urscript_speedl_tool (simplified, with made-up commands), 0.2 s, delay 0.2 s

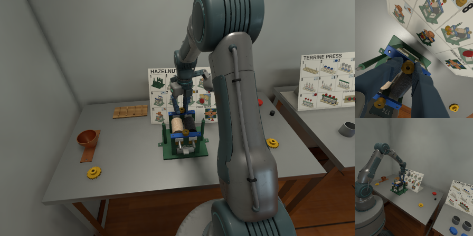R 22 556 679, 0 100 0, 91 0 42, 27. Base. Camera 713, -1 67 74, 100 2 0

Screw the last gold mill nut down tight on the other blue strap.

speedl(in_tool([0.000, 0.000, 0.000, 0.00, 0.00, 0.00]), a=5)
rq_move(148)
set_base([0.000, 0.000, 0.00])
